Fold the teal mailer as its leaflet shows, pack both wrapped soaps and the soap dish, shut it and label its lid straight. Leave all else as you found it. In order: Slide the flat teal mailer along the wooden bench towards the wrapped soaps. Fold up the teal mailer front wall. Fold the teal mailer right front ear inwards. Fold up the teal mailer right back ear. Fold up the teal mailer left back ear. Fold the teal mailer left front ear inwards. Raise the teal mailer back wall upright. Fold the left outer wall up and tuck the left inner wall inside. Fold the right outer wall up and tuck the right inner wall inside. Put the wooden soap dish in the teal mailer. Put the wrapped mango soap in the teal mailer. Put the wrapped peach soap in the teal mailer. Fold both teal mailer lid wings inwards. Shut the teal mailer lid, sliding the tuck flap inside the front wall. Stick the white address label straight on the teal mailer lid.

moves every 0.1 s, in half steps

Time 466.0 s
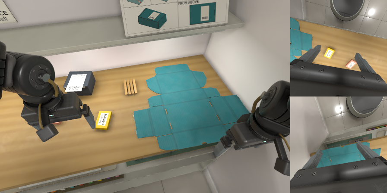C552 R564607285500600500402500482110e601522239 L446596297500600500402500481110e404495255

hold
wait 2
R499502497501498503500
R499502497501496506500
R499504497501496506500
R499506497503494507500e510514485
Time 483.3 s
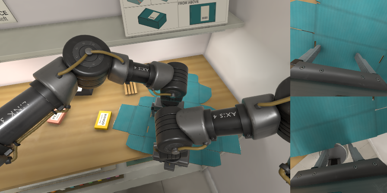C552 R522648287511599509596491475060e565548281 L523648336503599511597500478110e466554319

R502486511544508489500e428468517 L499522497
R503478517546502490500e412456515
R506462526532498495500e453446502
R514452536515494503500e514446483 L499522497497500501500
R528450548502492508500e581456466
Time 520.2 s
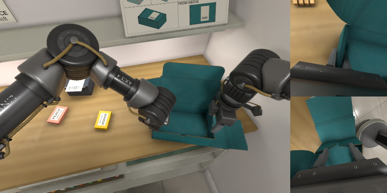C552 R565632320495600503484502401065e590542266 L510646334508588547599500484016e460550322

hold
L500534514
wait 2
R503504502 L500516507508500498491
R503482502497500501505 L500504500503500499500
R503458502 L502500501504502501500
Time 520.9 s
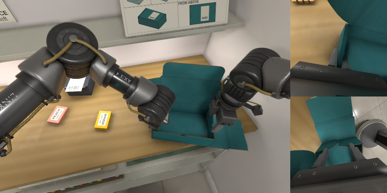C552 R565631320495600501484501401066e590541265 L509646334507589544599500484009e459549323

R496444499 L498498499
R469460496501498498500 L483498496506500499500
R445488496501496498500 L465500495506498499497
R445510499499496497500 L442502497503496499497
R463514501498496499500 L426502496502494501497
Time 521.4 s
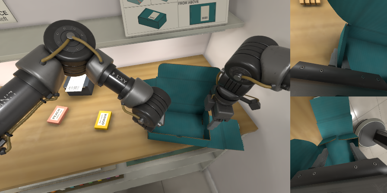C552 R558624320496600502486501401070e587537266 L504645333507588547599500485009e456548324

R486518500498496499500 L415502493502494501497
R505522496 L414502492502494501497e456490519
R529530493499498497500 L415502490502494501497e461484515
R549538495501496496500 L418504493502494501497e471472507
R561544495501496496500 L431504494502496501497e478474504
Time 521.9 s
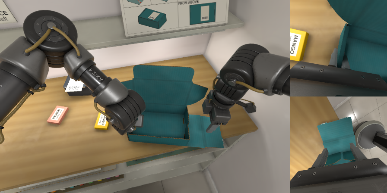C552 R560630319498600501489501401070e588540267 L483645331505588547600500490009e446544328

R567546494499496497500 L447504496500498500497
R554536495 L471504500502498501497
R538526497499498497500 L490502500
R518512498501498498500 L499502502502500501497
L500502500502500501497
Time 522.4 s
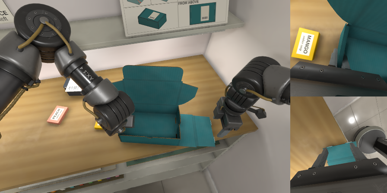C552 R572638318500600501491501400070e592545265 L476645330504588547600500492009e443542329

L500502500502500501497
R499500502 L500502500503500499497
L499502502502500501497
hold
L500502500502500501497
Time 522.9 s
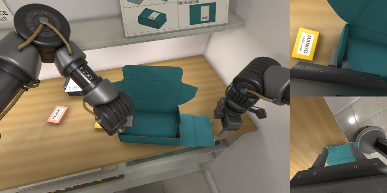C552 R572638318500600501492501400070e592545264 L476645330504588547600500492009e443542329

L500502500503500499497
hold
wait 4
R498498496
R496496495
hold
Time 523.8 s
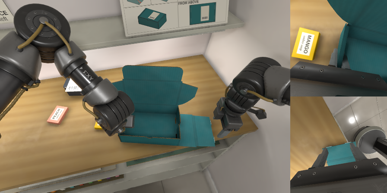C552 R572638317500600501492501400070e593544264 L476645330504588547600500492009e443542329

hold
hold
R510520500498496499500e498506503 L502508501
R517540500497490501500e493518510 L502512501
R519550501497488501500
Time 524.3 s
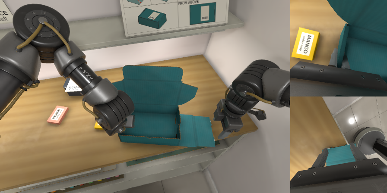C552 R573641317500600500494500400070e592546265 L476646330504589546600500492009e442542329

R515544503497490501500
R508534503497494501500 L499510502
R499526502
R487512501
R482504502501500498500
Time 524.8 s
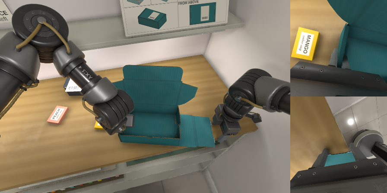C552 R574649317499600498499498400070e591551267 L476646330504589545600500492009e441543330

R484500502506500499500
R492496502512500501500
R493492503516500501500 L502508504507500500497
R492490502518502502500
R489492502514510512500
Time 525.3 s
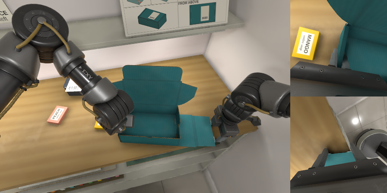C552 R573648318501600508497508400070e595550263 L475646330503589545600500492009e441543330

R487494501507516522500
R490496500505514532500
R492494502503510538500
R487486501504508541500
R482472502502504543500
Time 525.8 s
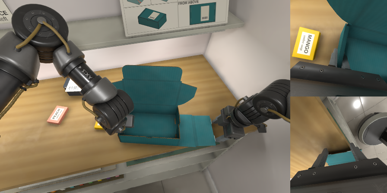C552 R572646317477597513484510402070e605554254 L475646330503589545600500492009e441543330

R473454501504502544500
R464442502505500547500
R450434502500492546500e511496483
R442438504500480543500e495498504
R450470502521458529500e502506501 L503510502506500499500
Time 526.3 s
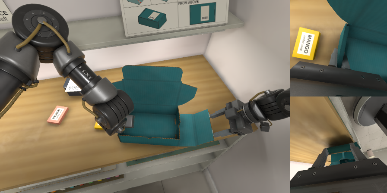C552 R563632317443582511488505401070e609555248 L475646330504589545600500492009e441543330

R470504499548444515500
R485514497557446505500
R493510500552456502500
R492504504549460499500
R492502504547462498500
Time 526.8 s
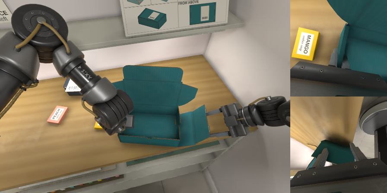C552 R559633318433572518526545415070e612559244 L476646330504589545600500491009e441543330

R491500506547464498500
R490500508548466496500
R489498509547466495500
R488498511547466495500
R485496514548466494500
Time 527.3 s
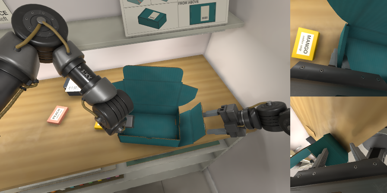C552 R556633320429566525549572452070e614561242 L476646330504589545600500490009e441543330

R484496513549468492500
R483494515551468493500
R480494515553466493500e499502504
R472488520566458489500
R463484523575454486500
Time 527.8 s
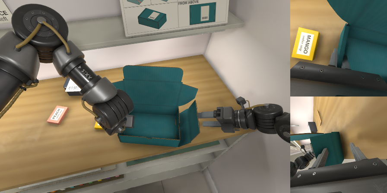C552 R552631323424557532562579505070e614561242 L476646330504589545600500490009e441543330

R453488516554466491500
R449494507523486499500
R450496502506498499500
R453494502499504494497
R456496504497508486500
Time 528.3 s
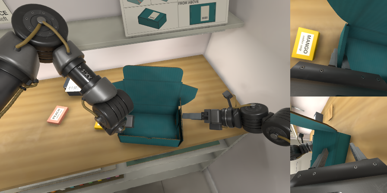C552 R540629325423553535563570533070e612562245 L476646330504589545600500491009e441543330

R458500505498510482493
R461504505498512474500
R462506506497516472497e472456534
R462508506498518467500
R466510504498518467500
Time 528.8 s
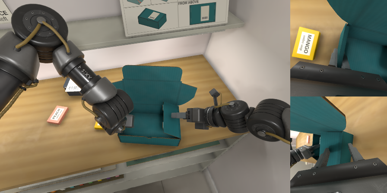C552 R531630326441569542580555523060e606553252 L475646330503589545600500492009e441543330

R479508503497510479500
R492504502498504492500
hold
hold
R501502503
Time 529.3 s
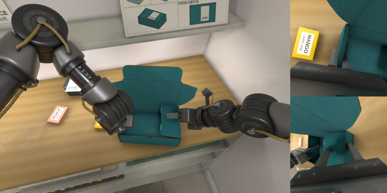C552 R528630326449574544586548519060e602550256 L475646330504589545600500492009e441543330

R501504503498500499497 L502508504
R497508501496506488500
R494512498494516474500
R495520497493520464500
R497526498493520461495
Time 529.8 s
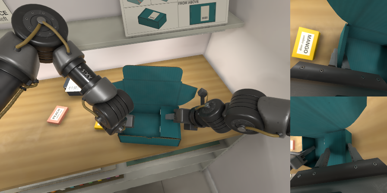C552 R527632326464582545593536510057e596545262 L475646330504589545600500492009e441543330

R498532496490518462500
R498538496488516465496
R501540496486516467500e401482556
R499546494485514468493
R503544495486512474500
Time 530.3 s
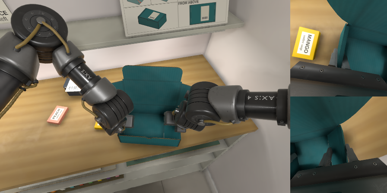C552 R528639325497591540600506494042e574538275 L475646330504589545600500492009e441543330

R500544493486506485490
R506540495489502495492
R504536498493500500490
R508526498497500501468
R512512501
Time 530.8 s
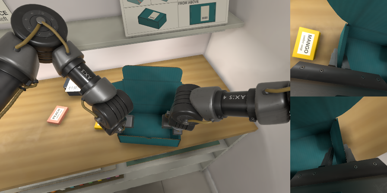C552 R529646324505594534600498491033e568542278 L475646330504589545600500491009e441543330

R516504498499500504500
R508506498499498504500
R499506502501496506500
R499506502500494510500
R499506502501494513500
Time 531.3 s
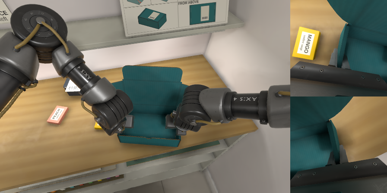C552 R532646323502594534600501491008e573542276 L475646330504589545600500491009e441543330

R500506500500494514500
R500506500501494513500
R497506501500496510500
R497506501500498507500
R497506501501498503500
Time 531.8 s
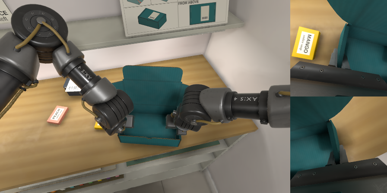C552 R532646324503594534600501491008e573542277 L475646330504589545600500491009e441543330

hold
hold
R499506504512498501508
R499506509522500500500
R500512514530500499500
R500520517530498499508e514536500
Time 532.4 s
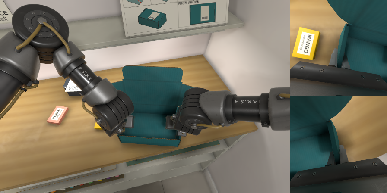C552 R533646324504591542600500491010e573543276 L475646330504589546600500491009e442543330

R500526514524498500500e516546501
R499530512520498499510e517548500
R499530512517498500506e514546500
R500530510516500498500
R503530509
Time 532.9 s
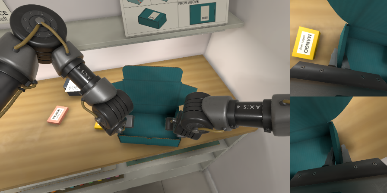C552 R532646325503588547600501492018e576547276 L475646330504589545600500492009e441543330

hold
hold
hold
hold
R501512503507500500500 L501504503504500501500
R501498496502500501500 L503500499502502501500
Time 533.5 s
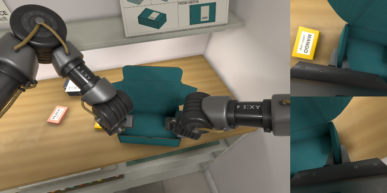C552 R532646325503589546600501492016e576546276 L475646330504589545600500492009e441543330

R513494495504504501500 L515500506500504500500
R531494494507508500500 L534500511500510500500
R553498493506514499500 L557500519500514500500
R569500494503516499500 L575500524500518500500
R578502492503520499500e542498473 L584500530501518498500
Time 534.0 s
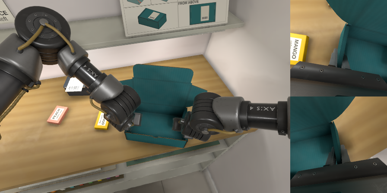C552 R541645323507588546599501484016e582546272 L485646333508589544599500483009e443544329

R579502491502520501500e541494472 L586500530501520498500
R576500491500520500500e542500470 L585500528501520498500
R571500492500518500500e550520466 L581500526500518500500
R561502493500516500500e541522472 L569500523500516500500
R547502495500512500506 L554500517501512498513
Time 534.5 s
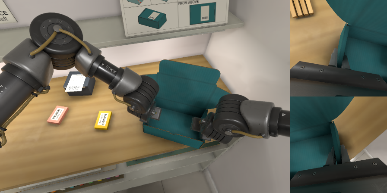C552 R560645321514588545595502468016e594548264 L506646340515589543594500467009e450546327

R524500497 L528500509
R506500499501502498500
hold
R497496501 L497500501
R498476496 L498478496
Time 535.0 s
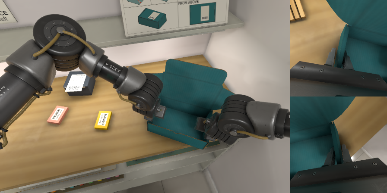C552 R563645321516588545594501465022e595548263 L509645341516589542594500465022e452546326

R495448489 L495450489e492456494
R494416484 L491422484e488434489
R495400479498498499509 L487412484500500500540
R501400481494480498500 L481424492500498500540
R509414487491460496500 L469446506499494502540
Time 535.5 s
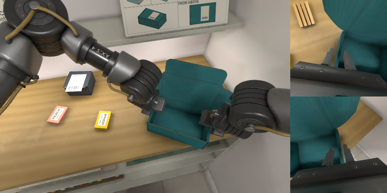C552 R562625317514588545595500470031e596533257 L507629338517589543594499465039e448533325

R518426491487444494500 L453470523499486502540
R522432493485434494500e532460439 L435482538499478502528
R521434495483430493500e524462446 L419492549500472500500
R521434497485428494500e512464457 L408496554500472500500
R522440503484428492500 L411500556500472500500
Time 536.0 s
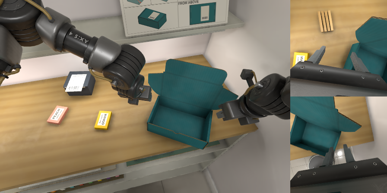C552 R567607315496593536597495525031e603523243 L490624348508589544598500483082e435529328

R524446511484426492500 L424502559499474502500
R524456526484426492500 L447508561499474502500e472510510
R527466538485428494500 L468518565500476500500e493516507
R528476551483428493500 L493530575500476500500
R528482558484430492500e414496584 L506538584500474500500
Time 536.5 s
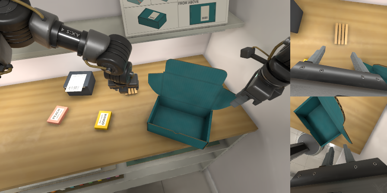C552 R574597322485598516563497578031e594517249 L478627364498590544600500505082e428533330

R520488552488442492500e419508580 L512536576500478500500
R513492538493460496500e440516561 L511526556500484500500
R506494516497478498500 L508512527500492500500
R503496502
hold
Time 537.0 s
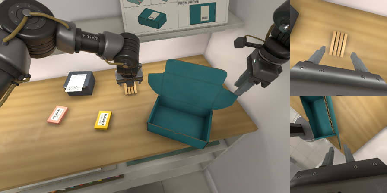C552 R577595330485599505536501593031e581518262 L480633376492590543599500517082e435540331

hold
hold
hold
L499518509e501522506
L497536519e495546511
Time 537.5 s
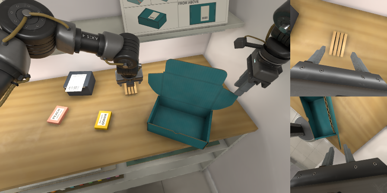C552 R577595330485599505536501593031e581518262 L480633376492590543599500517082e435541331

L491558530
L490566537e498564511
L491560530501498498500e497558508
L495542521e501546506
L498520511e499522502
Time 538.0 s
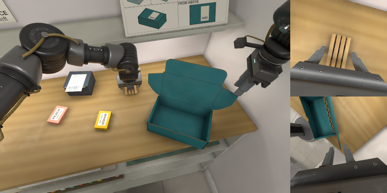C552 R577595330485599505536501593031e581518262 L478647383492590543598500518082e435555333

Le502508501
hold
L500500500500500500474
hold
hold
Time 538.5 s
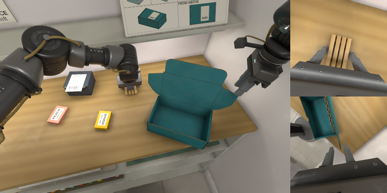C552 R577595330485599505536501593031e581518262 L478648384492590543598500518069e435556333

hold
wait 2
L501496498500500500493
L501476496500500500504
L501452488
L500432478500502500500
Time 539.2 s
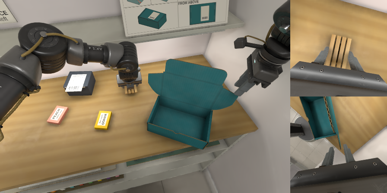C552 R577595330485599505536501593031e581518262 L479644383492590543598500518061e434553333

L501428467500504500500
L496436452500514500500
L493446435499526502500
L491456421499532502500
L492460412500534500500
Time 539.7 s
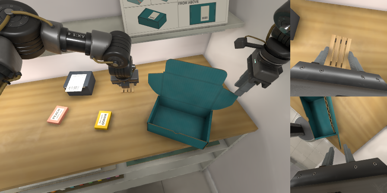C552 R577595330485599505536501593031e581519262 L478629370499590544600500502061e425540333

L501468413498534499500
L513474420497534501500e483468493
L535484427499534502500
L552490431499534502500
L553496444500528500500
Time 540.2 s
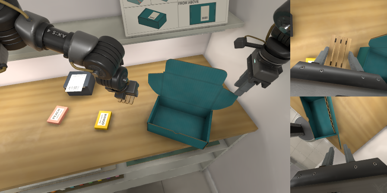C552 R577595330485599505536501593031e581518262 L483623350512590543596500473061e422534332

L541496460498520499500
L521500480
L507500493
L500500500500500500500
hold
